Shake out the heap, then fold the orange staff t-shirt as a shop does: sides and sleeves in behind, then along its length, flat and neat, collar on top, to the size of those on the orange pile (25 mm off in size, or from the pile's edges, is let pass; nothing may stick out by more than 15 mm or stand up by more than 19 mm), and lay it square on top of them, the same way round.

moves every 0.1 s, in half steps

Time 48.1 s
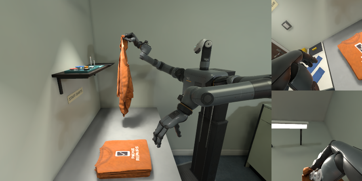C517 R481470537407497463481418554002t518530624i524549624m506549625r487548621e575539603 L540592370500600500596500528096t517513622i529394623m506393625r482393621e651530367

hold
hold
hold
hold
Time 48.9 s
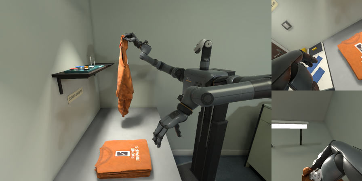C517 R481470537407497463481418554002t518530624i524549624m506549625r487548621e575539603 L540592370500600500596500528096t517513622i529394623m506393625r482393621e651530367

hold
hold
hold
hold
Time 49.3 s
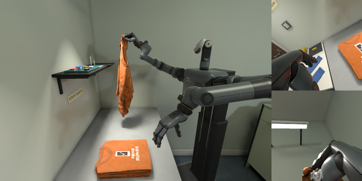C517 R481470537407497463481418554002t518530624i524549624m506549625r487548621e575539603 L540592370500600500596500528096t517513622i529394623m506393625r482393621e651530367

hold
hold
hold
hold
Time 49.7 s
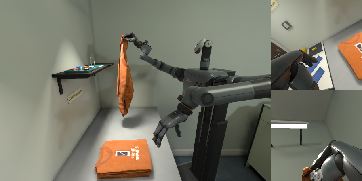C517 R481470537407497463481418554002t518530624i524549624m506549625r487548621e575539603 L540592370500600500596500528096t517513622i529394623m506393625r482393621e651530367

hold
hold
hold
hold
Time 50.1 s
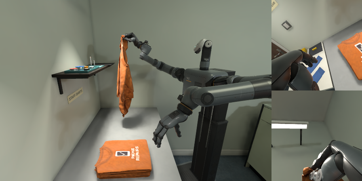C517 R481470537407497463481418554002t518530624i524549624m506549625r487548621e575539603 L540592370500600500596500528096t517513622i529394623m506393625r482393621e651530367

hold
hold
hold
hold
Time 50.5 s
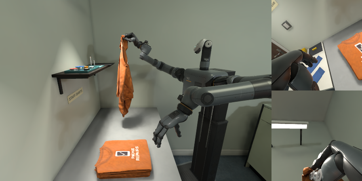C517 R481470537407497463481418554002t518530624i524549624m506549625r487548621e575539603 L540592370500600500596500528096t517513622i529394623m506393625r482393621e651530367

hold
hold
hold
hold
